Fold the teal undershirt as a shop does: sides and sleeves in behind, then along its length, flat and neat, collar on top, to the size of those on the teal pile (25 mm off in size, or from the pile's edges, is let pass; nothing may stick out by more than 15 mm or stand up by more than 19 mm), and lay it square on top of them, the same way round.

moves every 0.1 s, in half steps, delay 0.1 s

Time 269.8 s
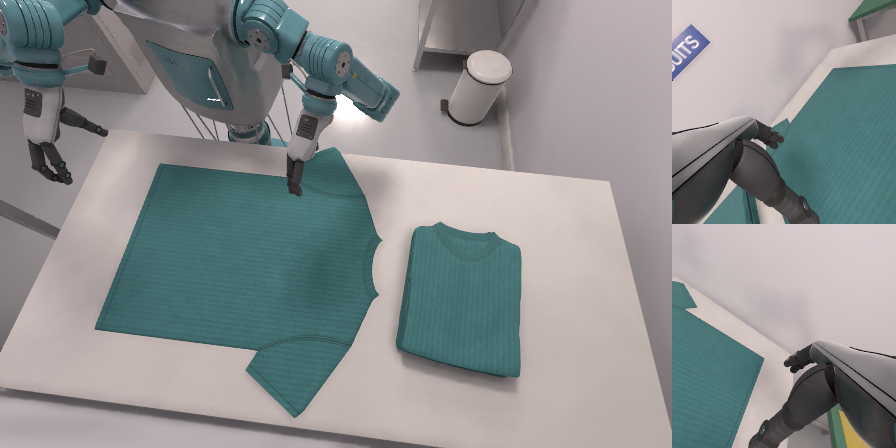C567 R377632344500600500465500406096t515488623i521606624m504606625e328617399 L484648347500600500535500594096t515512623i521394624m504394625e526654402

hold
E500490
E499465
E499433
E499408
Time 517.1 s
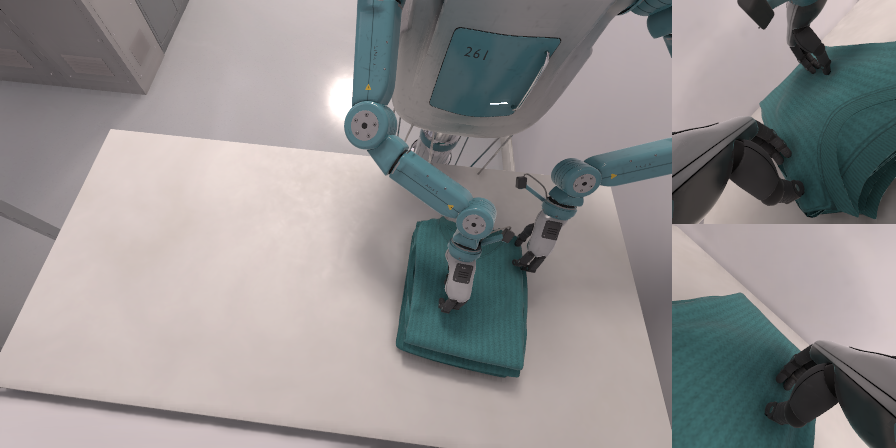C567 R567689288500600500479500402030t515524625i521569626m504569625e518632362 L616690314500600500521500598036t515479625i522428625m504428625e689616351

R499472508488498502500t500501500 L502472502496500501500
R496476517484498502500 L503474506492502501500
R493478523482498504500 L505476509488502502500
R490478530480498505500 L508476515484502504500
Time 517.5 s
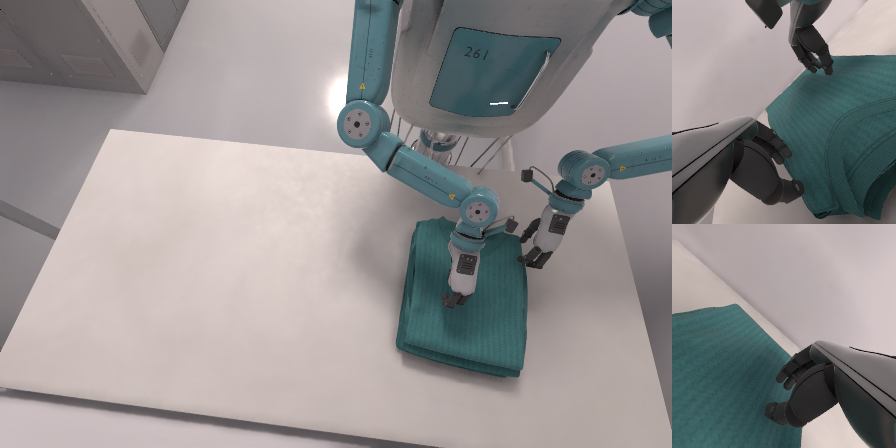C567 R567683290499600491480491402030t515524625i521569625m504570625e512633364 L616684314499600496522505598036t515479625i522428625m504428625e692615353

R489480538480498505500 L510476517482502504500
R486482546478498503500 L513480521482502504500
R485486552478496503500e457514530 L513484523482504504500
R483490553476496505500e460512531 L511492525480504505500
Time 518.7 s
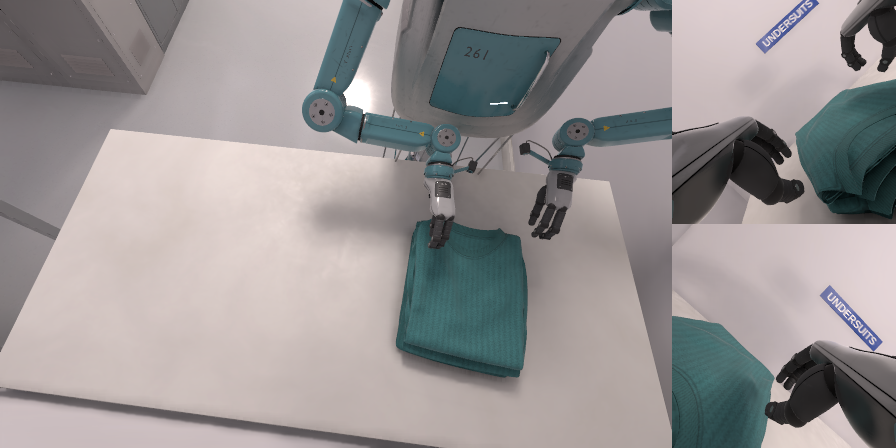C567 R558677320493581442489442419030t515524625i521569625m504570625e493644386 L622679327487584448521554582036t515478625i522428625m504428625e700622371

R493508551476498503500e492510529 L507508523472500506500
R494506547478498503500 L507510521476500505500
R496506545478498503500 L506512517480500505500
R495512543482498502500 L506516515484500504500
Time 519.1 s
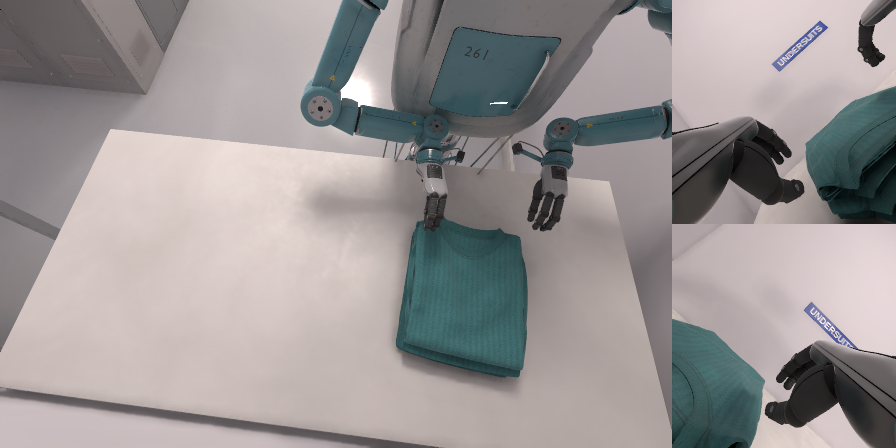C567 R557678329492572431491430429030t515524625i521569625m504570625e492645391 L624680330484574435518568571036t515478625i522428625m504428625e699625374

R497518541486500502500 L504520516484500504500
R499522538490500501500 L504522516486500504500e484522502
R500526534490500501500 L504522514488500504500
R500528530492500501500 L504520512488500504500
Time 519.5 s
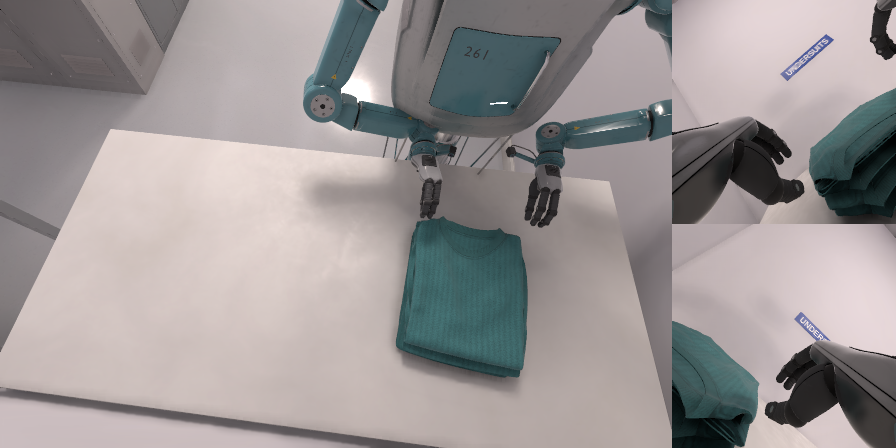C567 R557682339492563422493422438030t515524625i521569625m504570625e493649398 L625684334481564426516577562036t515478625i522428625m504428625e696631375

R501528526494500501500 L504520512490500501500
R501524524494500501500e513506508 L501518510492500501500
R501520520494500501500 L501516508492500501500
R502512512
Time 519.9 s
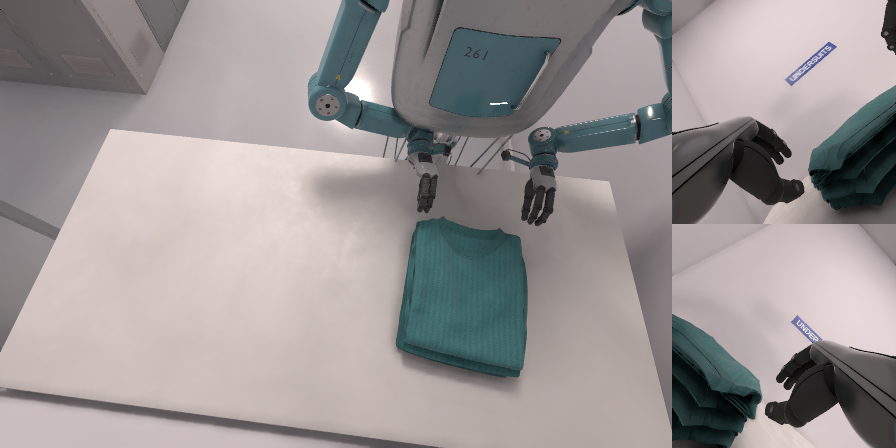C567 R557687344491558419494419442030t515524625i521569625m504570625e496650400 L625688336480558421515581557036t515478625i522428625m504428625e693634377

R501506506
L500500500
hold
Rt500499500i500501501m500501500 Lt500501500i499499500
R494498497t500493500i500507501m500506500 L503500496502500500500t500506500i499493500m500494500
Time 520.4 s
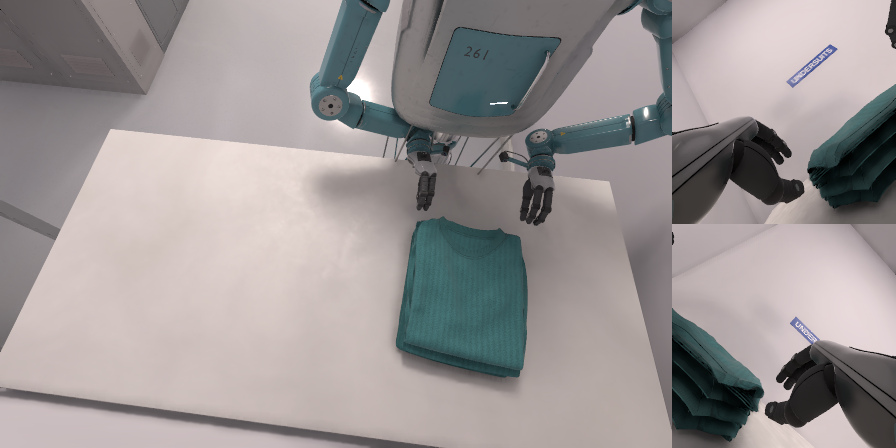C567 R557688345491557419494418443030t515524625i521570625m504570625e496651401 L625688336480557421514582556036t515479625i521428625m504428625e693634377

R485498492502500500500t500492500i500507500m500507500 L509498489504498499500t500507500i500492500m500493500
R476496489504500499500 L514496482506498499500i500494500
R472494485504500499500 L518496480506500499500
R470494484504500499500 L519494477508500499500
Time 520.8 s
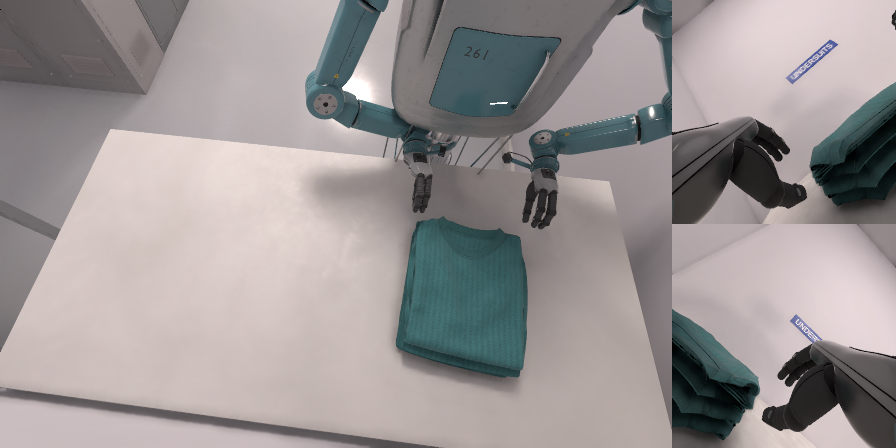C567 R553687343492559420494419441044t515517625i521576625m504577625e492648400 L628688333481560423514580558049t515485625i521421625m504421625e695632376

R469496482504500499500 L519496475510498497500
R475496477508502499500 L516496472510498497500
R480496472512502498500 L514496468512498498500
R484498470516502498500 L512496466516498498500
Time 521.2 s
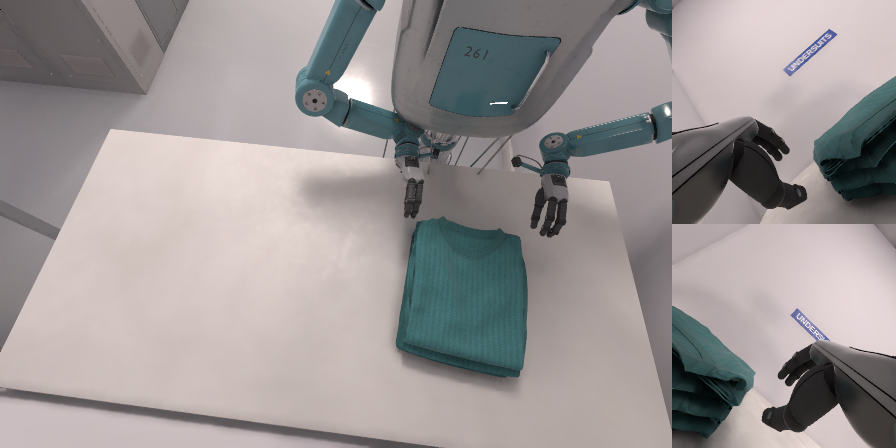C567 R547686339491564424492423437045t515517625i521577625m504577625e487645399 L632687327483567427515575565050t515485625i521421625m504421625e699627375

R483498466518500500500e481480478 L510498464518498496500
R483498462520502499500 L509498461520498495500
R483500462522502497500 L507498457520498495500
R485500460522502497500 L504498455522496495500
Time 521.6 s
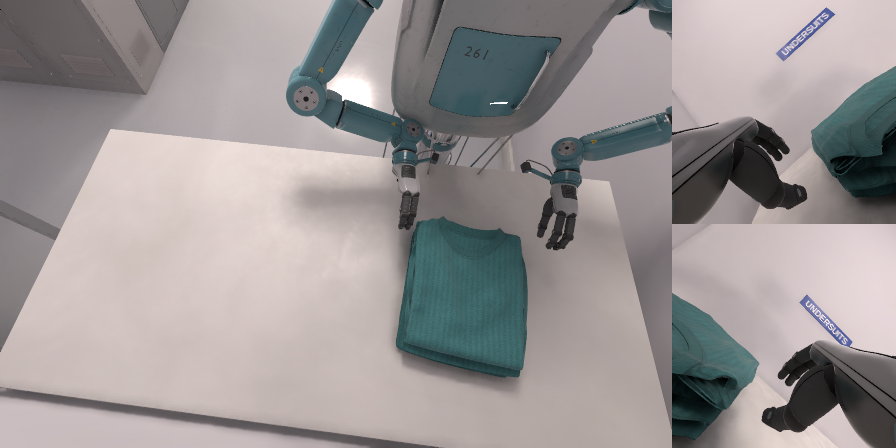C567 R543687331492575434490433426045t515517625i521577625m504577625e483641395 L633687319486576437516565575050t515485625i521421625m504421625e701622372

R483500460524502497500 L502498455524496497500e503476475
R482500458524502497500 L502498453524498497500e501476474
R484500458524502497500 L502500451524498495500e499478474
R485500460524502497500 L500500452524496495500
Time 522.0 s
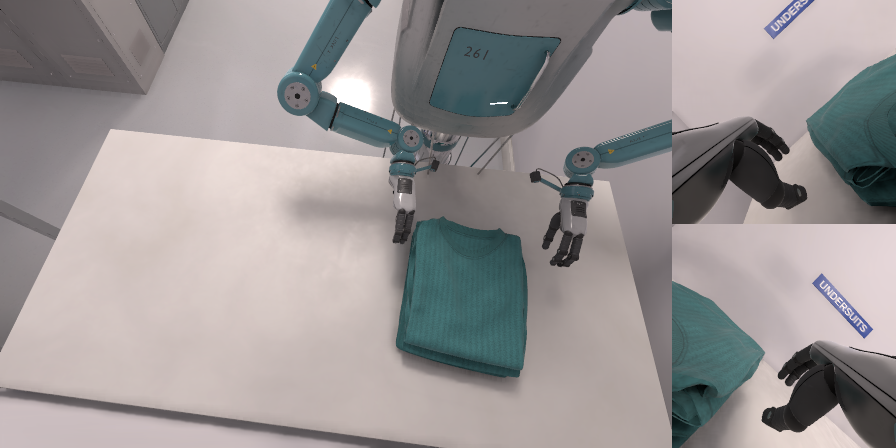C567 R540687323493585448488447416045t515517625i521577625m504577625e480637391 L634688310490586451516550585050t515485625i521421625m504421625e701617367

R487502461524502497500 L496500452524496495500
R487504461524502497500 L492500455524498495500
R487504463524502497500e498476468 L490502457524498495500
R489504463524504497500 L489504459522496497500
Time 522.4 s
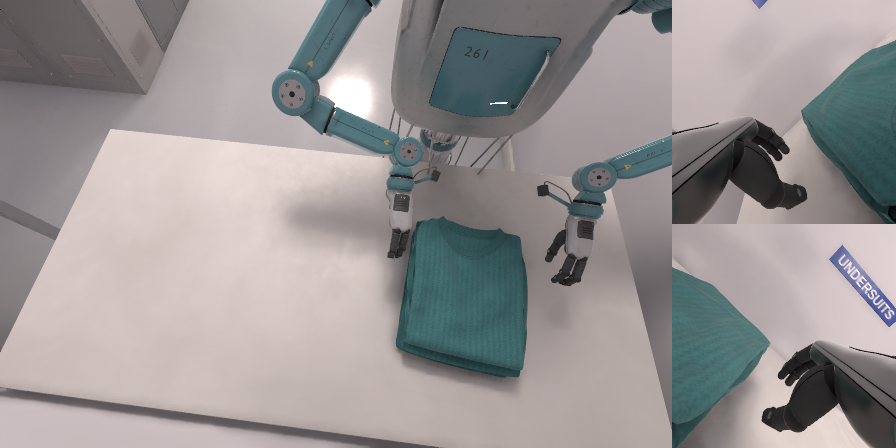C567 R537688315494593464485463408045t515517625i521577625m504577625e479632385 L632688301495594466516534593050t515485625i521421625m504421625e699614360

R491506463524504497500 L487506461522496497500
R497510464524504495500 L487508463522498497500
R499512464524506495500 L487512463522498497500
R504514467522506497500 L486516468520498497500e469490460
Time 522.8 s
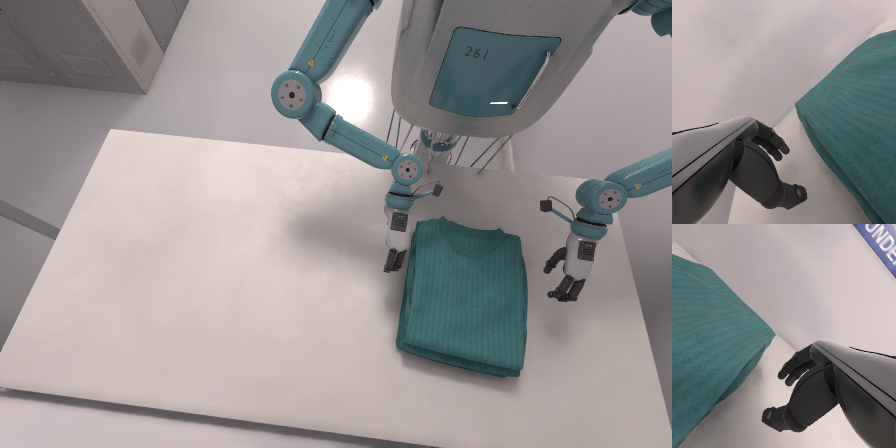C567 R536691308497598481481481404045t515517625i521577625m504577625e481630378 L630691293497598482514519597050t515485625i521421625m504421625e693613353

R506514471520504497500 L486516472520498497500e469490462
R509514477518504496500 L489514475518498498500
R512512482516504496500 L488514481516500498500
R515510488512502498500 L486512488512500498500
